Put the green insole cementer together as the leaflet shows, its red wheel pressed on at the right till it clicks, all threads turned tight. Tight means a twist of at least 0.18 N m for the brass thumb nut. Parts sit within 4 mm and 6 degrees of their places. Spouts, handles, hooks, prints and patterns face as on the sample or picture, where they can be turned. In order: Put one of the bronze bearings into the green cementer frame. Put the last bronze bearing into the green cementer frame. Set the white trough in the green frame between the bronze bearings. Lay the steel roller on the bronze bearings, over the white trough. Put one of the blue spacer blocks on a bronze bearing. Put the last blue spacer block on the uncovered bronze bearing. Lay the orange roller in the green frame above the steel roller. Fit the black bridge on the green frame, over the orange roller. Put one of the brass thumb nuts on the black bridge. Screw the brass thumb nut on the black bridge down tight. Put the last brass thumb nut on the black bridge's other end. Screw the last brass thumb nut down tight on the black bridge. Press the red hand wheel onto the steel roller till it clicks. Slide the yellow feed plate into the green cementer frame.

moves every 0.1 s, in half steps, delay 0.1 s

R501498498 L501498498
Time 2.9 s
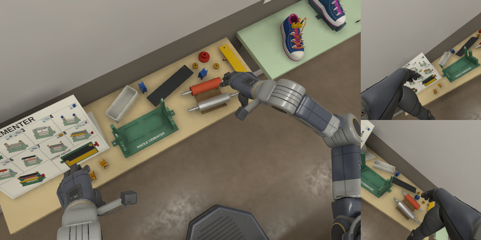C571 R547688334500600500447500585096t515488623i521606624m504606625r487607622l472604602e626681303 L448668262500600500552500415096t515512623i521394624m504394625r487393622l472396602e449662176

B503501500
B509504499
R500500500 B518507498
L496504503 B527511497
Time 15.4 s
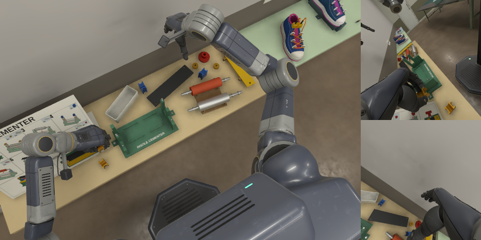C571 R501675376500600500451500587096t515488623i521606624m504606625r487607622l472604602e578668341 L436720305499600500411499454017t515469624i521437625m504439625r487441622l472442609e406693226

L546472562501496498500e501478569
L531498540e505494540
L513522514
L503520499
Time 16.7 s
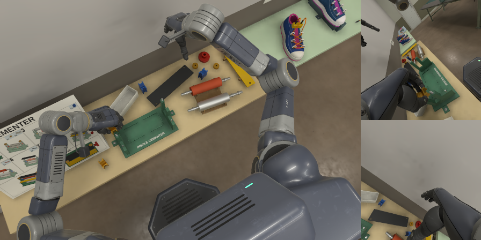C571 R501675376500600500451500587096t515488623i521606624m504606625r487607622l472604602e578668341 L445720316500600501411500455017t515469624i521437625m504439625r487441622l472442609e407692235

L501508498501516498500
L499508497501512498500
L499508497500506500500
L502508497
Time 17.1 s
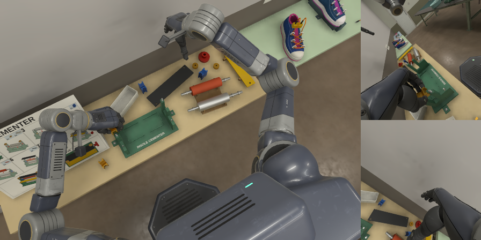C571 R501675377500600500451500587096t515488623i521606624m504606625r487607622l472604602e578668341 L444722317501600501407501463017t515469624i521437625m504439625r487441622l472442609e408692237

L502508497
L501508498
L501508498
L501508498
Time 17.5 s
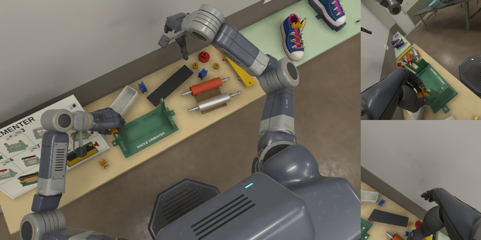C571 R501675377500600500451500587096t515488623i521606624m504606625r487607622l472604602e578668341 L445724316501600501407501463017t515469624i521437625m504439625r487441622l472442609e408693236

L501508498
L501508498
L499508497
L499506497
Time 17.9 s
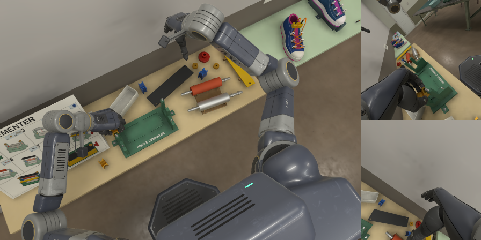C571 R501675377500600500451500587096t515488623i521606624m504606625r487607622l472604602e578668341 L444726316501600501407501463017t515469624i521437625m504439625r487441622l472442609e409694236

hold
hold
hold
L501518498499500502500
L501538498496500503500e504504505
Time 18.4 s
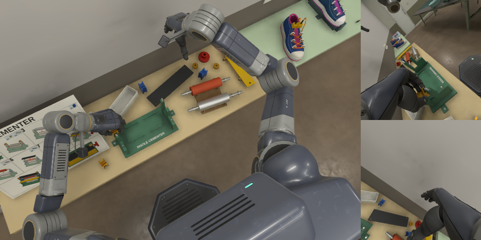C571 R501675377500600500451500587096t515488623i521606624m504606625r487607622l472604602e578668341 L444727316500600501407501463017t515469624i521437625m504439625r487441622l472442609e409695236

L503550499494500503500
L502554501494500503500
L501554498494500503500
L501548498494500506500
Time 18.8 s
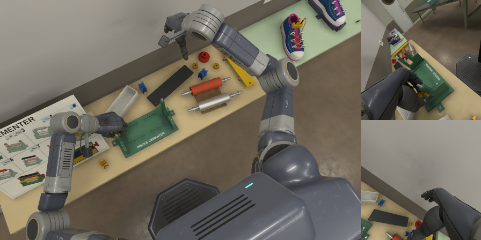C571 R501675377500600500451500587096t515488623i521606624m504606625r487607622l472604602e578668341 L444739317498600496407497463017t515469624i521437625m504439625r487441622l472442609e412698237

L501538498494500506500t499484495r501503499
L499526497495500504500
L499512497
Lt500488497i500508498m500504499r500502499
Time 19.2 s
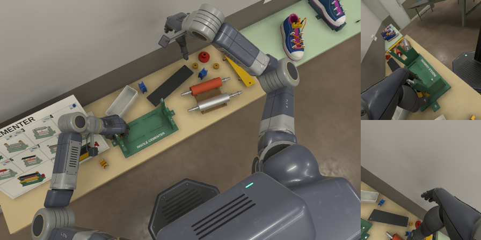C571 R501675377500600500452500587096t515488623i521606624m504606625r487607622l472604602e578668341 L444747317495600492407492463017t515469624i521437625m504439625r488441622l472442609e413699238

Lt500496499i500503499m500501500r500501500
Lt500501500i500499500m500499500r500499500l500499500
Lt500502500i500498500m500498500r500497500l500497500
Lt500503500i500497500m500496500r500496500l500496500
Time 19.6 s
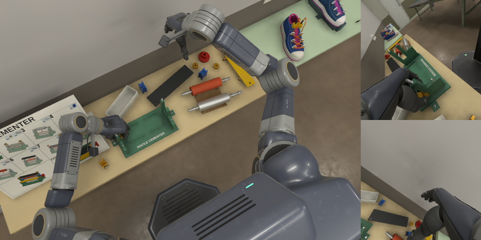C571 R501675377500600500451500587096t515488623i521606624m504606625r487607622l472604602e578668341 L444747317495600492407492463020t516471624i521436626m504438625r488440622l472441609e413699238

Lt500504500i500496500m500495500r500495500l500495500
Lt500506500i500493500m500492500r500490500l500491500
Li500495500m500494500l500490500
Ll500491500
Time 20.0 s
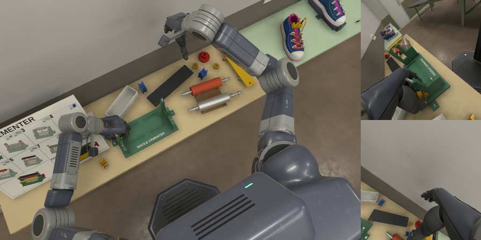C571 R501675377500600500451500587096t515488623i521606624m504606625r487607622l472604602e578668341 L444747316495600492407492463031t515476624i521430626m504431625r487432622l472433609e413699238

hold
hold
hold
hold
L501478498t500502500i500498500m500498500r500498500l500498500
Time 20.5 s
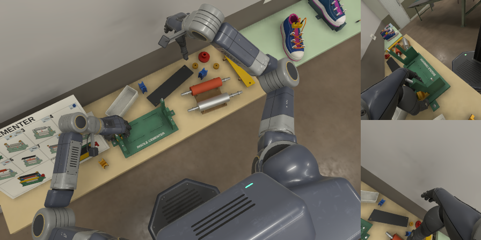C571 R501675377500600500451500587096t515488623i521606624m504606625r487607622l472604602e578668341 L444747316495600492407492463035t515478624i521428626m504429625r487428622l472426609e413699238

L501452498e486478508
L501428498i500499500e480466512
L500410496498498499500e480462512
L501402494500494500500e480464507
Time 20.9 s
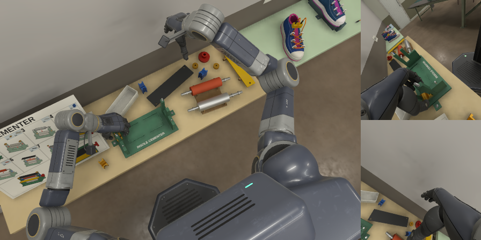C571 R501675377500600500451500587096t515488623i521606624m504606625r487607622l472604602e578668341 L444735316495600492408492463038t515480624i521427626m504427625r487427622l472424609e409692240

L500406491503488499500e481468501
L500428484504480497500
L498456478505472498500
L491482467508466498500
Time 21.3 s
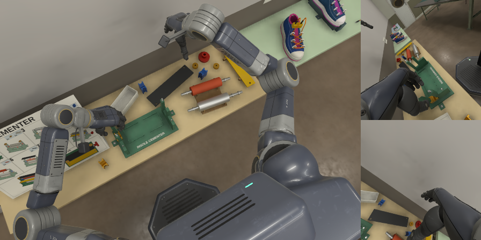C571 R501675377500600500451500587096t515488623i521606624m504606625r487607622l472604602e578668341 L444718315496600493411493454038t515480624i521427626m504427625r487427622l472424609e406688238

L480498454506466497500
L465510439506470497500
L452522430505476498500e518534402
L450544433503482499500
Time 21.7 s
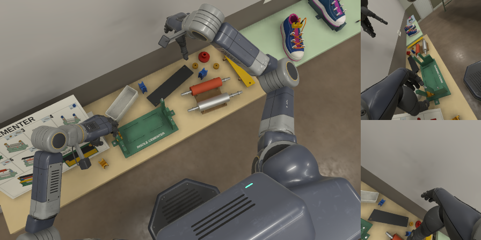C571 R501675377500600500451500587096t515488623i521606624m504606625r487607622l472604602e578668341 L438717303499600499427499432038t515480624i521427626m504427625r487426622l472424609e408697216

L458564444503488499500
L471580461500492500500
L484590475500496500500e543536464
L492594486
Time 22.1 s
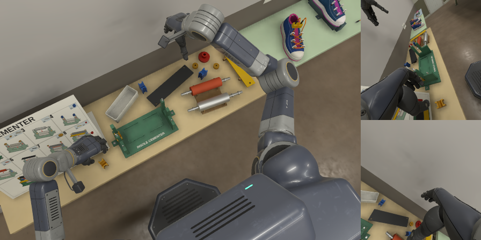C571 R501675376500600500451500587096t515488623i521606624m504606625r487607622l472604602e578668341 L430730293500600500433500426038t515480624i521427626m504427625r487427622l472424609e416705204

L497588494
L501570498499500502500
L501546498
L501522498
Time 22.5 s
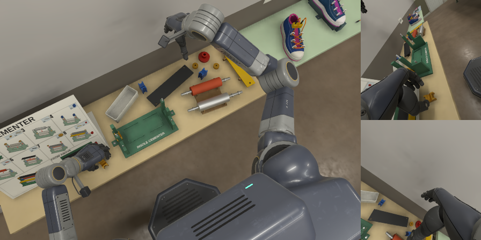C571 R501675377500600500451500587096t515488623i521606624m504606625r487607622l472604602e578668341 L429751292500600500434500425038t515480624i521427626m504427625r487426622l472424609e425712201

hold
hold
hold
hold
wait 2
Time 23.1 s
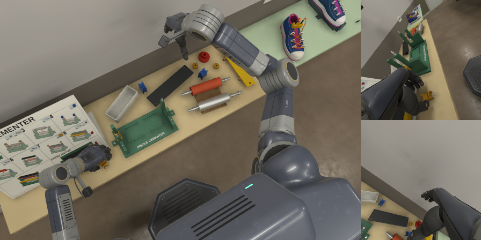C571 R501675376500600500451500587096t515488623i521606624m504606625r487607622l472604602e578668341 L429752292500600500434500425038t515480624i521427626m504427625r487427622l472424609e425712201

L499506497500508500500
L498512495500516500500
L498520495500516500500
L499526497500510500500
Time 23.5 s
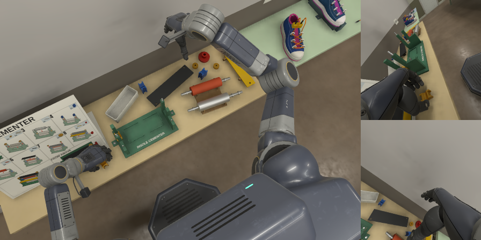C571 R501675376500600500451500587096t515488623i521606624m504606625r487607622l472604602e578668341 L428754291500600500428500430038t515480624i521427626m504427625r487426622l472424609e424712201

L501526498501506498500
L501522498e499500502
L501512498
hold
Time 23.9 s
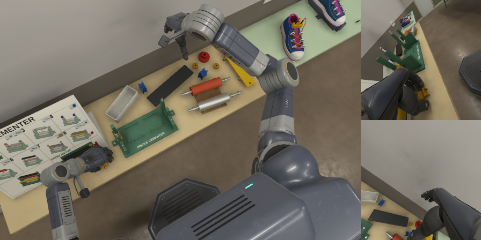C571 R501675376500600500451500587096t515488623i521606624m504606625r487607622l472604602e578668341 L428760291501600500425500433038t515480624i521427626m504427625r487427622l472424609e425712202

hold
Lt500495500i500505500m500504500r500504500l501504500
Li500506500m500505500r500505500l501505500
Lt500495500i500506500m500505500r500505500
Lt500496500i500506500m500505500r500505500l500504500
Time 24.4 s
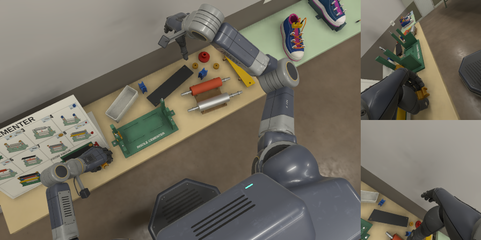C571 R501675376500600500451500587096t515488623i521606624m504606625r487607622l472604602e578668341 L428760291500600500426500433030t515476624i521432626m504431625r487430622l473428609e424712202

Lt500496500i500506500m500505500r500505500l500505500
Lt500496500i500506500m500505500r500505500l500505500
Lt500496500i500506500m500505500r500505500l500505500
Lt499500500i500501500m500505500r500505500l500505500
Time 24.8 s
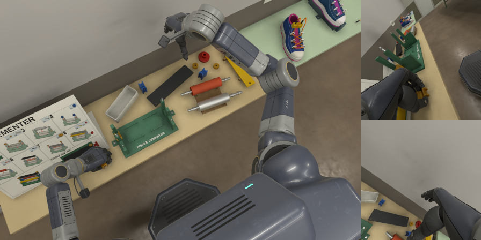C571 R501675376500600500451500587096t515488623i521606624m504606625r487607622l472604602e578668341 L428760291500600500426500433020t515472625i521438626m504437625r487437622l473435609e424712202

Lt500497499i500503499m500501500r500507500l500507500
Lt501489497i500506498m500501499r500505500
Lt501482495i499509497m500502498r500502499
Lt500486497i499508498r500502499
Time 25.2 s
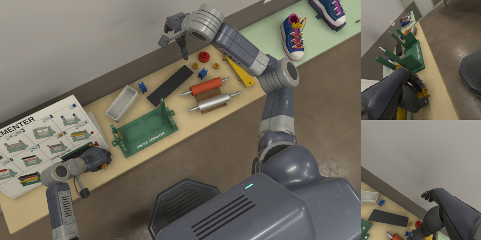C571 R501675376500600500451500587096t515488623i521606624m504606625r487607622l472604602e578668341 L428760291500600500426500433018t516471624i521439626m504438625r487441622l473441609e424712202

hold
Li500508497r501502499
Li500509497
hold
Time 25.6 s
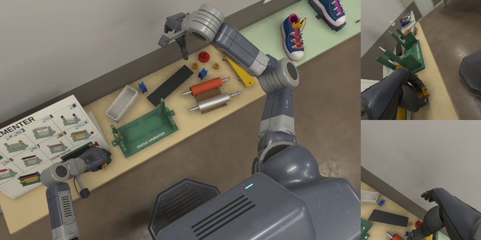C571 R501675376500600500451500587096t515488623i521606624m504606625r487607622l472604602e578668341 L428760291500600500426500433018t516471625i521439626m504438625r487441622l473442609e424712202

hold
L504478497r500501500
L509454496
L534442492
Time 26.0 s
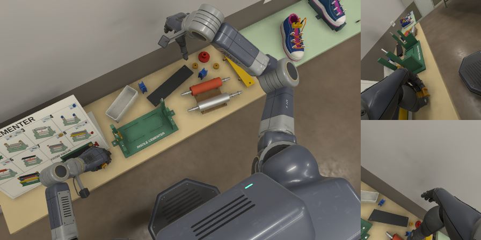C571 R501675377500600500451500587096t515488623i521606624m504606625r487607622l472604602e578668341 L429755291500600500426500433018t516471625i521439626m504438625r487440622l473442609e424711202

L562438487500504500500t499487496r500502499
L578440486500506500500t500485495i499509497r500503499
L587444491500506500500t500483495i499510497e497500505
L588446503500506500500i500511496m500503499e487496523
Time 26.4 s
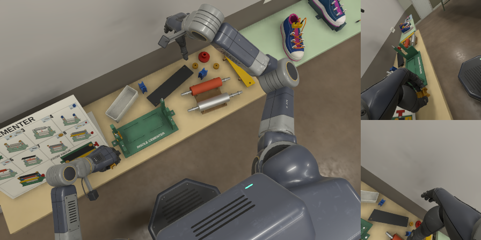C571 R501675376500600500451500587096t515488623i521606624m504606625r487607622l472604602e578668341 L445742289500600500423500436017t515471624i521439626m504438625r487441622l473442609e424711201

L585448515500506500500t500483495
L578452532500506500500
L573454545500508500500
L567458560500508500500
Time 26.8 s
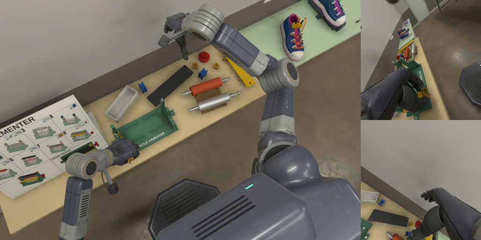C571 R501675376500600500451500587096t515488623i521606624m504606625r487607622l472604602e578668341 L463731296499600500420500440017t515471624i522439626m504438625r487441622l473442609e419709215

L559462571501506498500
L555466578501506498500e486464609
L551468581501506498500e493458608
L548468582503506499500e505458603
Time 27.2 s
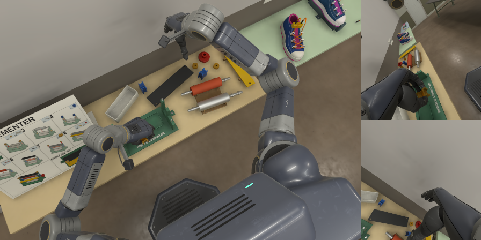C571 R501675377500600500452500587096t515488623i521606624m504606625r487607622l472604602e578668341 L475724313500600499417500444017t515471624i522439626m504438625r487441622l473442609e416702240

L547470583503506499500e516458598
L548470582502508501500e526456594
L547470581502508501500e533456589
L545476580501506498500e539460579
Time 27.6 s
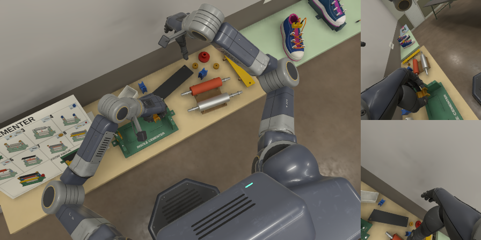C571 R501675377500600500452500587096t515488623i521606624m504606625r487607622l472604602e578668341 L485717332500600500414499449017t515471624i522439626m504438625r487441622l473442609e421691262

L540486572501504498500e541466566
L525508546e531486535
L510526515503502499500e514506508
L498522499
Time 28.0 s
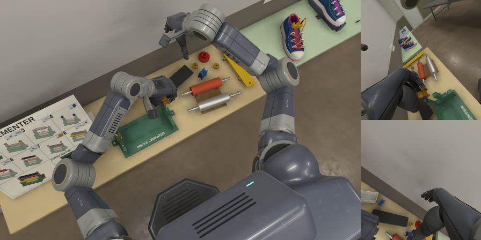C571 R501675377500600500452500587096t515488623i521606624m504606625r487607622l472604602e578668341 L492718344500600500413500451017t515471624i522439626m504438625r487441622l473442609e428688270

L496508495
hold
hold
Lr501504499
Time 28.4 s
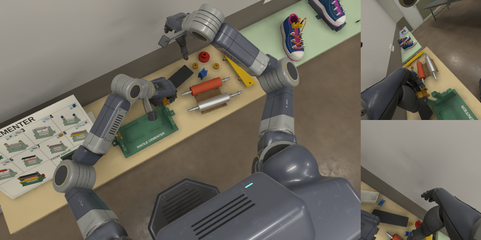C571 R501675377500600500451500587096t515488623i521606624m504606625r487607622l472604602e578668341 L492719343501600500413501451017t515471624i522439626m504438625r487441622l473442609e428688270

hold
hold
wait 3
L497498496
hold
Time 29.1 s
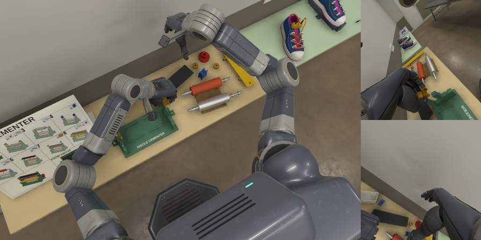C571 R501675377500600500451500587096t515488623i521606624m504606625r487607622l472604602e578668341 L492719343501600500413501451017t515471624i522439626m504438625r487441622l473442609e427689270

hold
hold
L500500496499500502500
L499504497501502503500
L499508497501504503500
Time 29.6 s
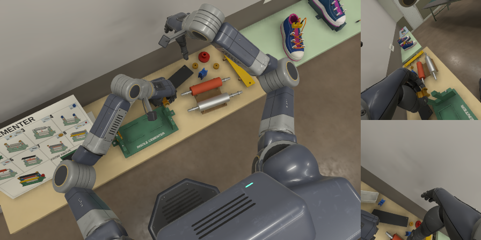C571 R501675377500600500451500587096t515488623i521606624m504606625r487607622l472604602e578668341 L491720343500600500413500451017t515471624i522439626m504438625r487441622l473442609e427688270

L499510497500504504500
L499508497
L499508497
L499508497t501483495m500502500r501504498
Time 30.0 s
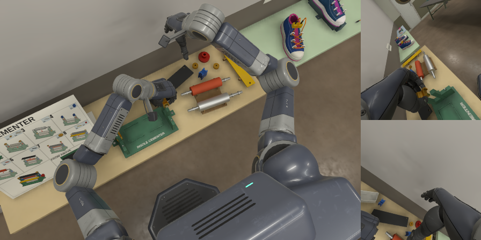C571 R501675377500600500451500587096t515488623i521606624m504606625r487607622l472604602e578668341 L491722343498600500412498453017t515471624i522439626m504438625r487441622l473442609e428689270

L499508497
L499508497
L499508497
L499508497
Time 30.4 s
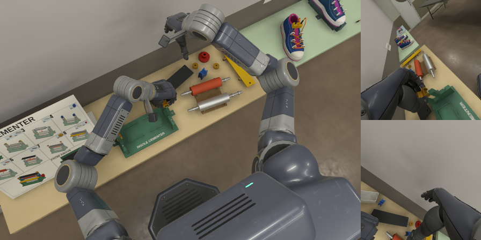C571 R501675377500600500451500587096t515488623i521606624m504606625r487607622l472604602e578668341 L491724343498600500412498453017t516471624i522439626m504438625r488441621l473442609e428690270

L500508496
L500508496
L501508498
L499506497
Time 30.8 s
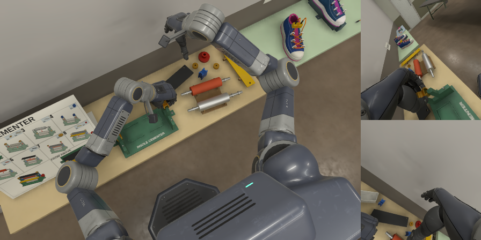C571 R501675377500600500451500587096t515488623i521606624m504606625r487607622l472604602e578668341 L491727343498600500412498453017t516471624i522439626m504438625r488441621l473442609e429691269

L499502497
hold
hold
L499518497499500502500
